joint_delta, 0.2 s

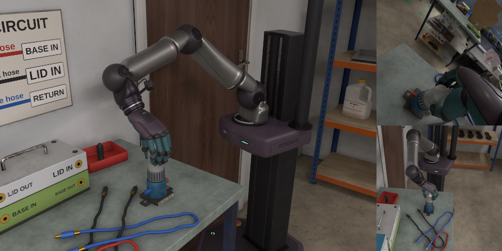R joints 10 50 41 58 6 82 -95, 585 195 128, 1 -1 -100, -40 92 -1, 35, tips 14 21 124, 21 72 126, 4 71 125, -13 66 121, -27 68 110. Torso joints 614. Base. Camera 1002 992 582, -51 -78 -37, -84 55 0

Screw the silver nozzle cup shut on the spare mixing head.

R547366454708587207740484t505534489i499479494m501489497r500500500l500498500 B500500500
